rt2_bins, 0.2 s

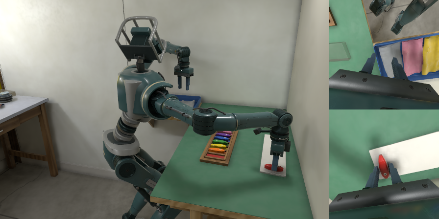R 388 -607 32, -1 0 -100, 72 70 0, 29. L 315 88 189, -1 -1 -100, -45 89 0, 45. Base. Camera -375 -1331 658, 34 87 -36, 93 -38 -3

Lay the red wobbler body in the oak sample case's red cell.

0 128 128 124 128 128 128 187 128 128 128 128 128 128 150 128 128 128
